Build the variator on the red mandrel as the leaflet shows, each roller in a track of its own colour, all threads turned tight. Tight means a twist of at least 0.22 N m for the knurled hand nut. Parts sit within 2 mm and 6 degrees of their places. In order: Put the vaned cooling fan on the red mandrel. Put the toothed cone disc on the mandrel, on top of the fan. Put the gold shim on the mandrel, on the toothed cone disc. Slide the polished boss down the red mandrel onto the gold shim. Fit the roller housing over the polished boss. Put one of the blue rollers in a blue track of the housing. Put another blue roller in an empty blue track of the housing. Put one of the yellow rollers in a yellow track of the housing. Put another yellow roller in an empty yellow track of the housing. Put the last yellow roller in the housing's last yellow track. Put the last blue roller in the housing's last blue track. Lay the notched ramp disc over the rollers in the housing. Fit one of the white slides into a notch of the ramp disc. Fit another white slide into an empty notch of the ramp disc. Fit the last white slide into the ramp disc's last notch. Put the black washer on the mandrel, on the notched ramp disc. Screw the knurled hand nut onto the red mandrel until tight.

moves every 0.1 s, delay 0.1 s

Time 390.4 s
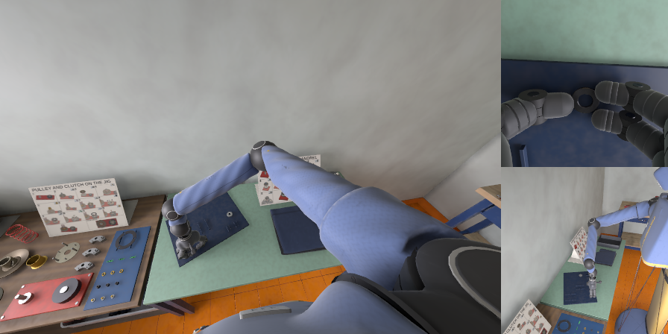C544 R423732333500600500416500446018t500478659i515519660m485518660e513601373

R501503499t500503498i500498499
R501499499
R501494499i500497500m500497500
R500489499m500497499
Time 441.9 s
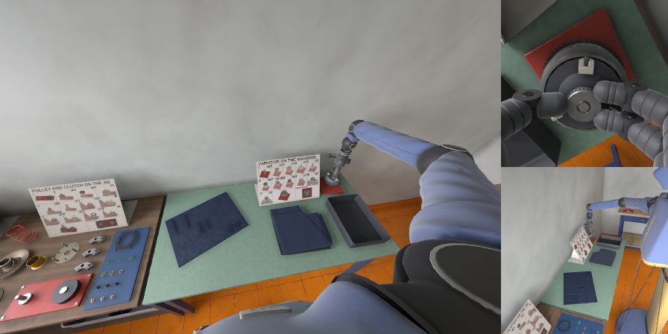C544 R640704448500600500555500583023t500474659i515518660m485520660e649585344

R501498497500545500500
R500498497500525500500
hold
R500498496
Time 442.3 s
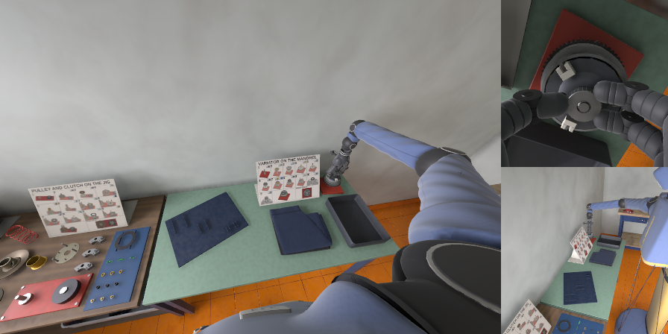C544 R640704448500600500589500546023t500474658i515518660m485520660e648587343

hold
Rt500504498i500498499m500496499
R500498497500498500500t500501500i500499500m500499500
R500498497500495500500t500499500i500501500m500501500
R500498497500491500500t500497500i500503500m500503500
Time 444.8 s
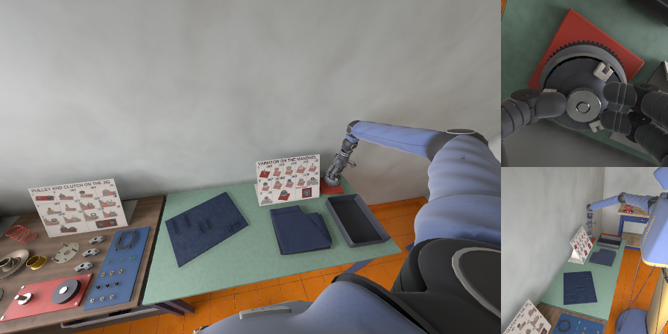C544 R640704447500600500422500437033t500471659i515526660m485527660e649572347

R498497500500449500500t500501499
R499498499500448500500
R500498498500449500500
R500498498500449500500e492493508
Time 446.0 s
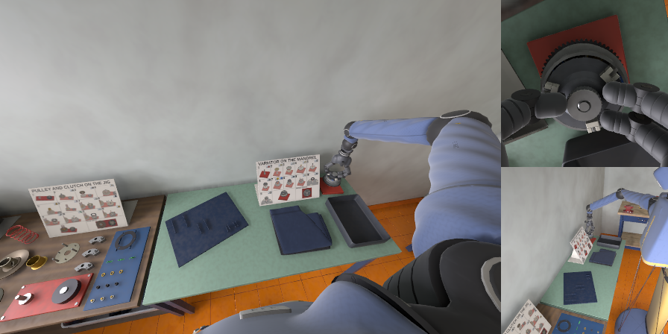C544 R640704447500600500598500481032t500472658i515526660m485527660e646561352

hold
hold
hold
Rt500501500i500495500m500495500
R500498499500502500500t500500499
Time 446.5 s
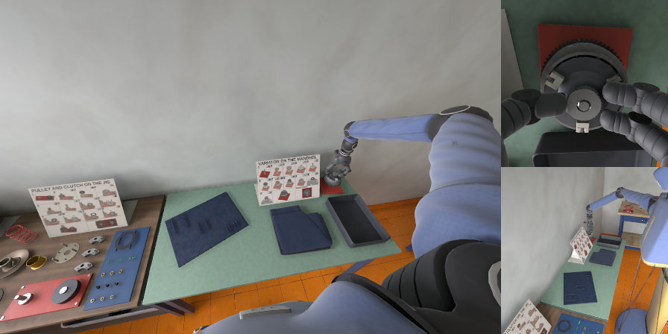C544 R640704447500600500600500505032t500472659i515526660m485527660e645558353

R500498499500505500500t500500499
R500498498500508500500t500500499i500495500m500495500
R500498498501514500500t500501500i500495500m500495500
R499498498501522500500
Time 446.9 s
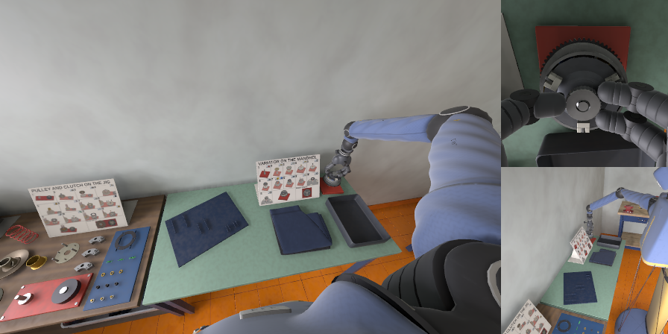C544 R640704447500600499600500498028t500471658i515521660m485522660e645559353

R499498498500535500500i500501500m500499500
R499498498500547500500t500506498i500497499m500497499
R499498498501553500500t500511495i500494496m500493496
R499498497501554500500t500515493i500490495m500489494e498513502
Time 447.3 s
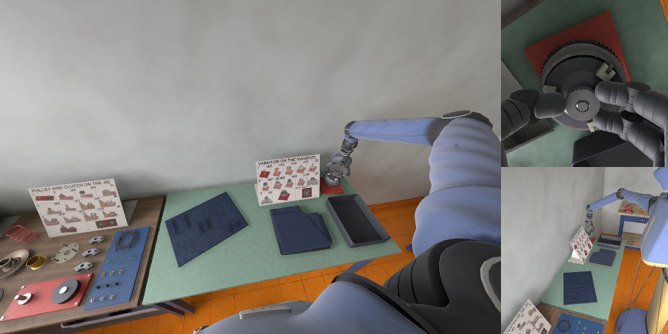C544 R640704447500600500588500453026t500472659i515519660m485520660e646562351

R499498497500553500500
R499497498500553500500t500515494i500490496m500489495
R499498498500553500500t500514494
R499498497501553499500
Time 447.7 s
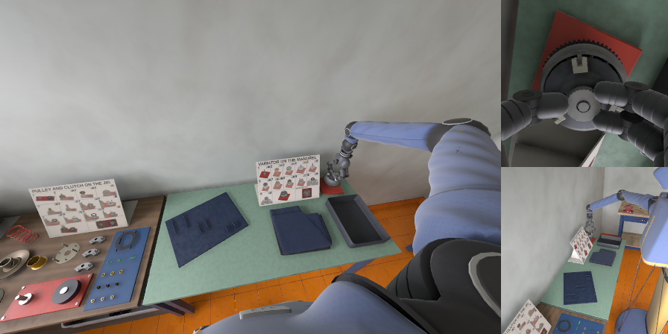C544 R640705447500600500530500405022t500474658i515518659m485519659e647566349

R499498497501553499500m500488495
R499498497500554500500
R499498497500552500500e495511502
R499498498501553500500
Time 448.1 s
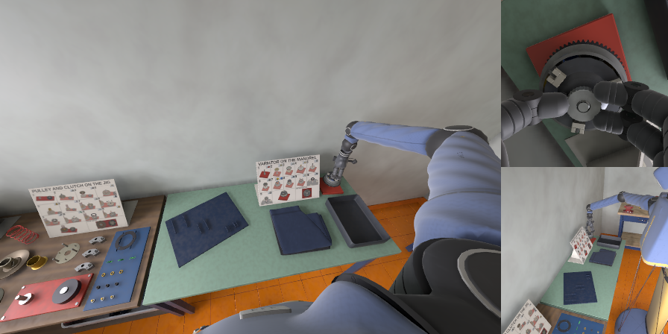C544 R640705447500600500456500410022t500474658i515518659m485519660e648571348

R499498498501552500500
R499498498500551500500
R499498498500551500500
R499498498500547500500
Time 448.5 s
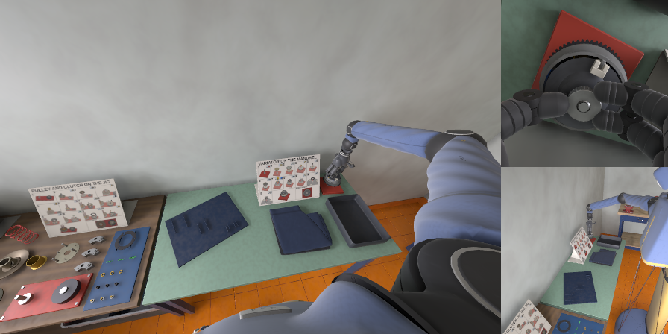C544 R640704447500600500406500465022t500474659i515518659m485519660e649574347

R499498498501539499500e495507503
R499498498501531499500
R499498498500528500500
R499498498500528500500
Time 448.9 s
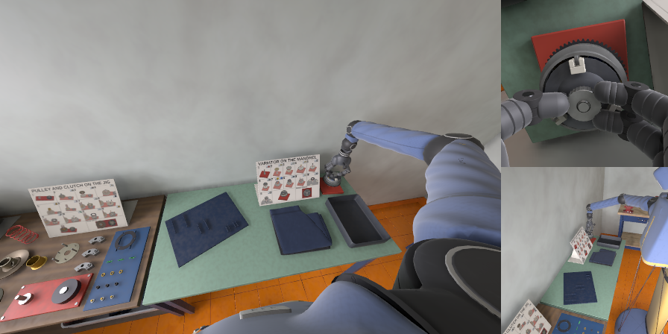C544 R640705447500600500402500522022t500474659i515518659m485519660e649576346

R499498498500528500500
R499498498501528500500
R499498498501528500500t500513494i500491496m500489495
R499498498500528499500t500514493i500490496m500488495
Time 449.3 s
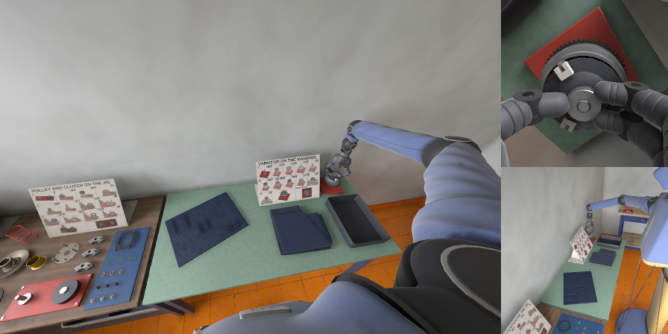C544 R640705447500600500419500559022t500474659i515518659m485519660e649578345

R499498498500528499500
R499498498500528500500
R499498498501528500500
R499498498500523500500e494503503
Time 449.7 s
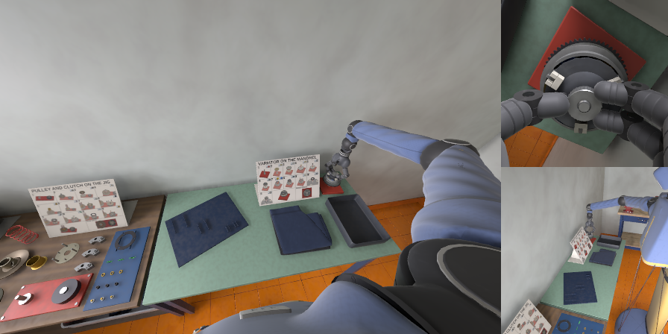C544 R640704447500600500449500586022t500474659i515518660m485520660e649580345

R499498498500513500500
R499498498
hold
R500498498
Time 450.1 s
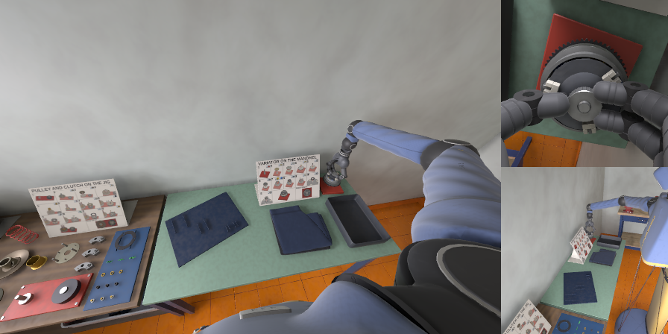C544 R640704447500600500468500595022t500474658i515517660m485520660e649580345

R500498498500504500500
R500498498500512500500
R500498498500519499500
R501498498500521499500i500492496m500486493
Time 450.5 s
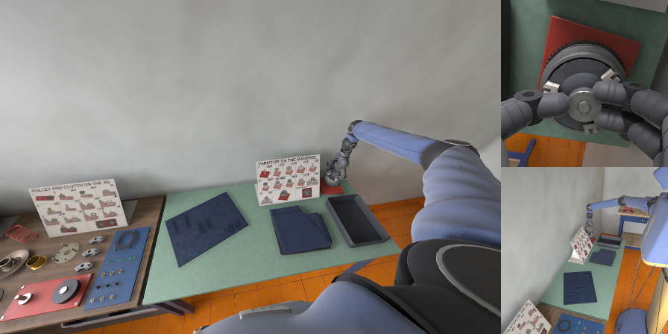C544 R639704447500600500475500597022t500474658i515516659m485521661e649581345

R501498498500518500500
hold
R502498498500504500500i500494497m500484492
hold
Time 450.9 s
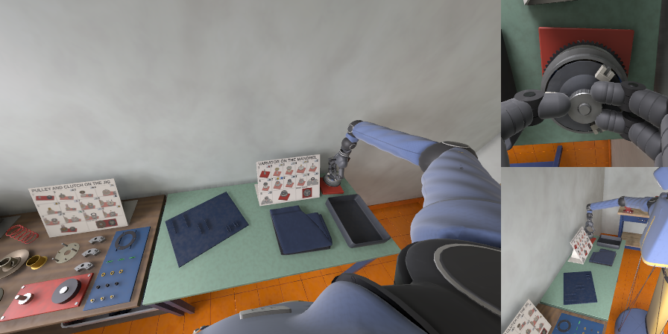C544 R639704447500600500498500600021t500475658i515515659m485521661e649582345

hold
Rt500507497i500497499m500491496
Rt500501500i500499500m500499500
Rt500499500i500501500m500501500
Rt500497500i500503500m500502500
Rt500496500i500504500m500503500
Rt500493500i500511500m500506500
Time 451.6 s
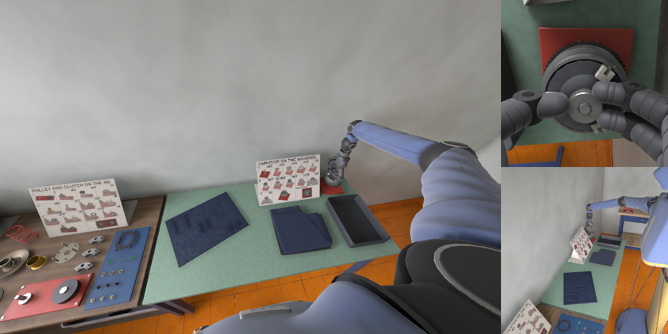C544 R639704447500600500498500600024t500473658i515517660m485524661e649582345

Rt500489504i500520501m500513501
Rt500492502i500520501m500510501
Ri500512501m500507500
R498498499i500502501m500502500
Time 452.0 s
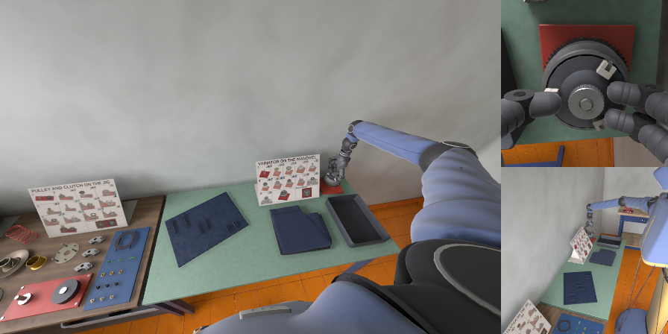C544 R640704447500600499499501600046t500465660i515534661m485534662e649582345

R498496499
R499490499t500499501i500497500
R499482499
R499474499t500501500i500499500
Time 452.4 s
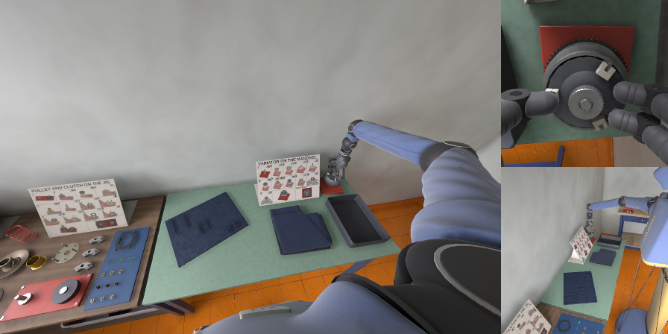C544 R640703447500600499499501600051t500462660i515536662m485536662e649581344

R499466498
R499459498
R498456499e502481502
R499457500e501476504
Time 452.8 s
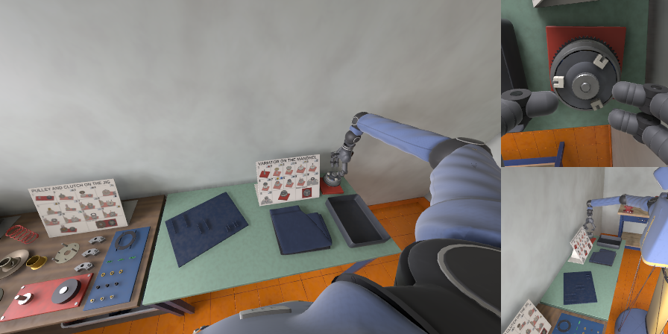C544 R640691447500600500499500600050t500463660i515536662m485536662e652576342

R499463499e500475504
R499473499e497483506
R500482499e496488505
R500491499
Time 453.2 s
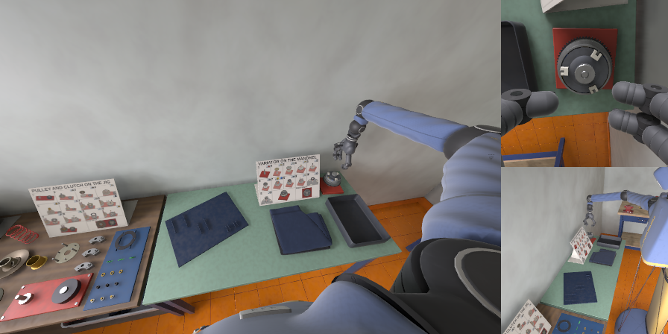C544 R640676448500600500499500600050t500463660i515536662m485536662e655566342

hold
hold
hold
R499508498t500505498i500495498m500495498
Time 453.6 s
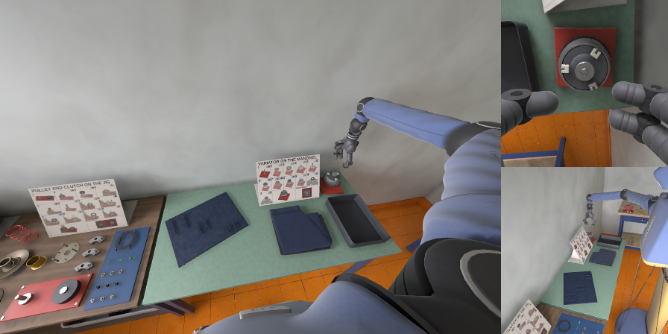C544 R640674448500600500499500600050t500463660i515536662m485536662e655564343

R499519498
R499531498i500495499
R499536499t500502500i500495500m500495500
R498539498501500500500t500503500i500499500m500499500
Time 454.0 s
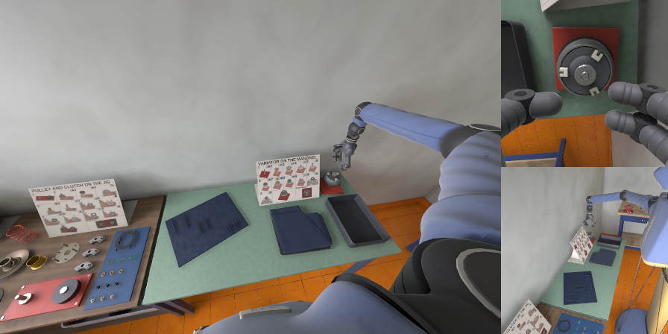C544 R640682448500600499499501600041t500468658i515531660m485531660e653568344

R499538498t500507498i500497498m500496498
R499531498t500502499i500499499m500499499
R499523498t500504498i500495498m500495498
R498517498t500498501i500499501m500499501e490509508
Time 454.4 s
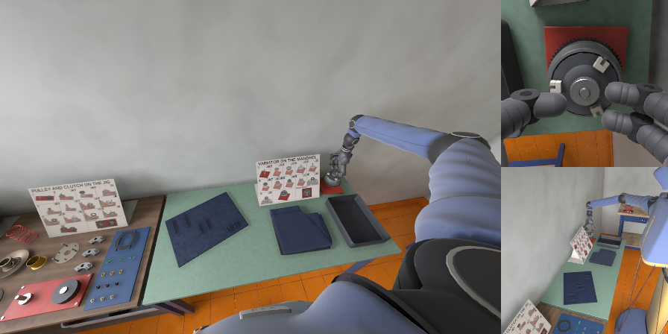C544 R640698448500600499499501600033t500473657i515528659m485528659e650575345

R500512498t500501500i500498500m500498500
R500505499t500498502i500501502m500501502
R500501498t500499501i500501501m500501501
hold
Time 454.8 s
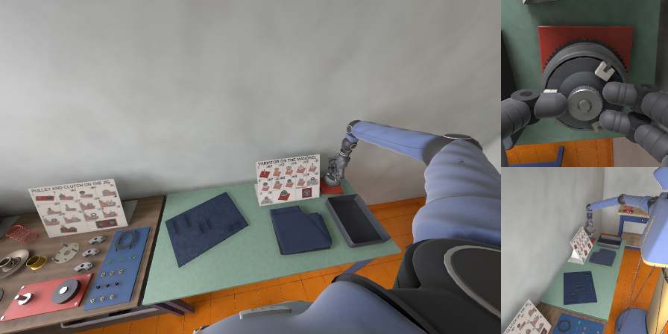C544 R640705447500600500499500600032t500472658i515526659m485526659e649577346

hold
Rt500505500i500495500m500495500
hold
Rt500505500m500495500
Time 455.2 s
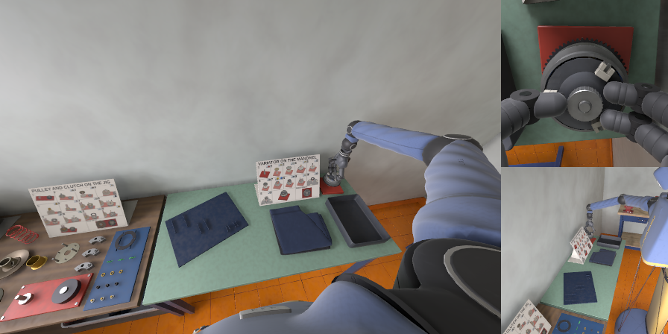C544 R640705448500600500499500600032t500472659i515527660m485527660e649577346

Rt500499500i500495500m500495500
Ri500495500m500499500
Ri500500501
Rt500505497i500498498m500497498
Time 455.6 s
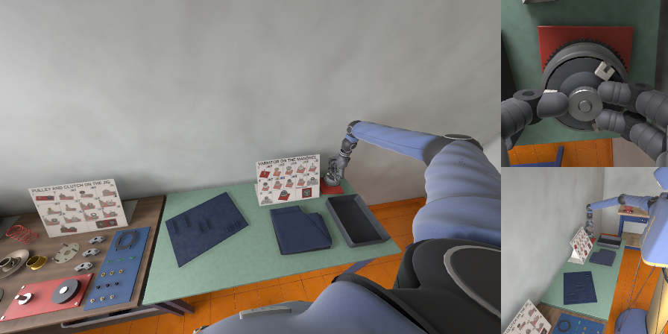C544 R640705448500600500499500600026t500473659i515521660m485522661e649577346

Rt500511495i500495496m500493496
hold
Ri500493497m500492497
R499497499500498500500t500509497
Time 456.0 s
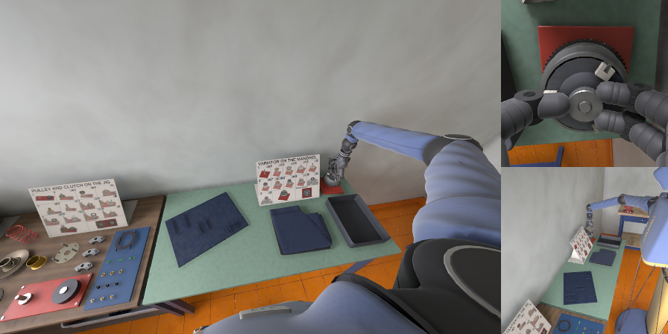C544 R640705447500600500499500600023t500475658i515520659m485521659e649577346

R499497500500496500500
R499497499500491500500t500510496m500492497
R498497499500486500500t500511495i500492497m500492497
R499497499500480500500t500512494i500491496m500491496
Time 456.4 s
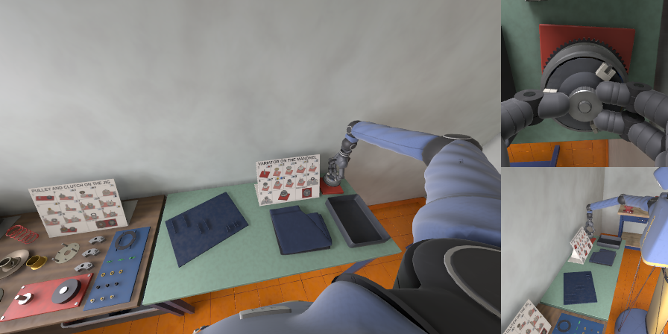C544 R640705448500600500493500600023t500475658i515520659m485520660e649576346

R499498499500475500500t500513494m500490496
R499498499500470500500
R498497499500466500500
R498497499500462500500
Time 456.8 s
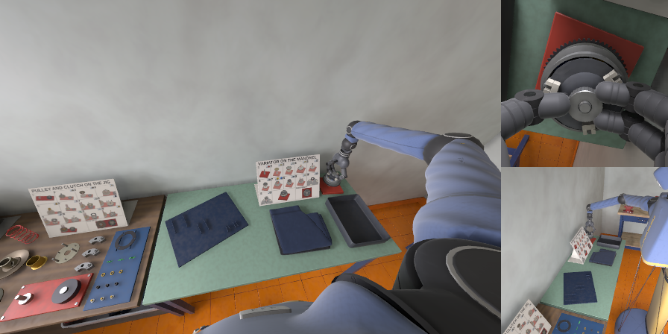C544 R640705447500600500460500592022t500475658i515519659m485520660e649575347

R498497499499461500500e491495510
R498497499499460500500
R498497499500461500500
R498497499500470500500
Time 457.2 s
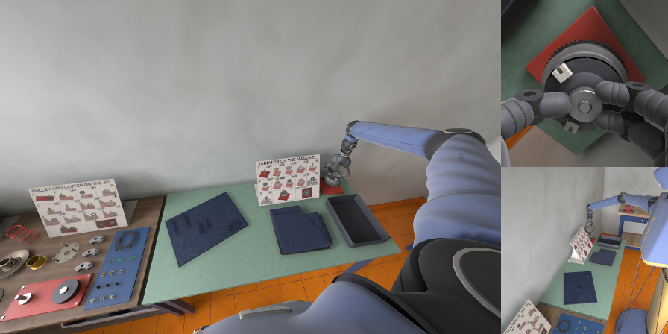C544 R639704447500600500418500557022t500475658i515519659m485520660e648572348

R498497499500485500500
hold
hold
Rt500510495i500494497m500493496
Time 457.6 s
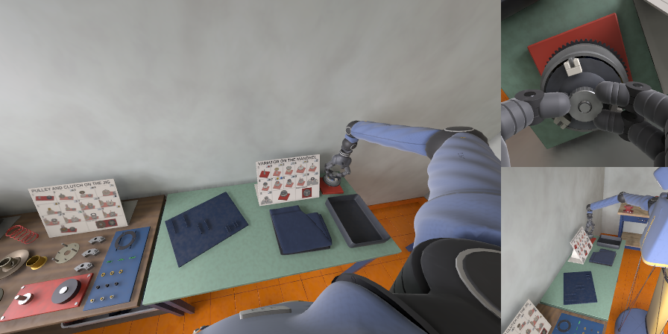C544 R640704447500600500406500533023t500475659i515519659m485520660e648571348

Rt500503498i500498499m500497499
Rt500499500i500501500m500501500
hold
R498496499
R498490498
R498483498500499500500
R499481495499495500500
